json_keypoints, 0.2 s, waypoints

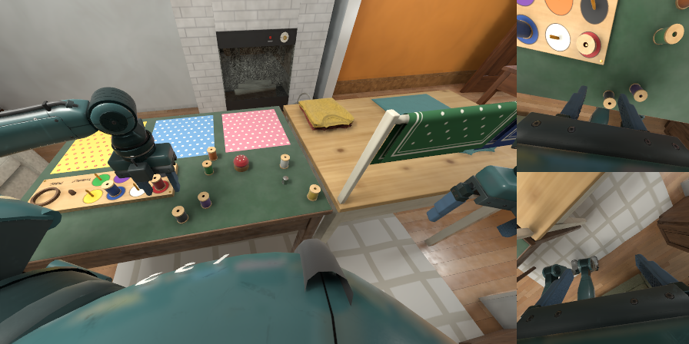R 369 -326 917, 0 0 -100, 0 -100 0, 110. L 313 323 873, 0 0 -100, 42 -91 0, 56. Base. Head 15 48. Camera 105 20 1242, 65 17 -74, 26 -97 0
{"right": {"points": [369.0, -326.4, 1036.7, 368.9, -261.4, 916.7, 369.0, -391.4, 916.6]}, "left": {"points": [313.6, 322.4, 992.6, 329.1, 288.2, 872.5, 297.4, 356.9, 872.6]}, "base": [0.0, 0.0, 0.000], "head": [0.261, 0.839]}

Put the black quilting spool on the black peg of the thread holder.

{"left": {"points": [295.4, 293.8, 977.5, 310.0, 261.3, 857.5, 280.0, 326.4, 857.6]}}
